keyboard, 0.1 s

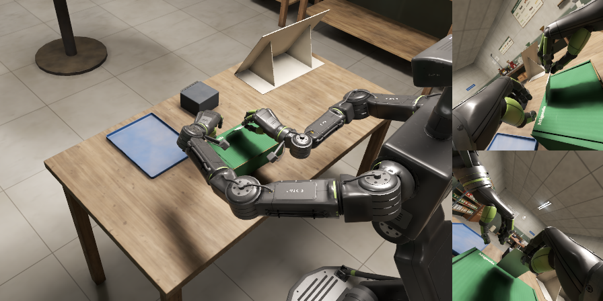R 115 953 1141, -53 61 58, -47 -79 39, 0, tips 16 39 124, 21 51 125, 4 50 124, -12 46 121, -28 49 109. L 12 981 1131, 17 86 48, -30 51 -81, 25, tips 15 -27 125, 21 -67 126, 4 -67 125, -13 -67 122, -28 -69 109. Base. Camera 1921, 3 69 72, 100 -5 0

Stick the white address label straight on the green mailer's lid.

R> d2 f4 s3 L> d10 f2 w7 x1
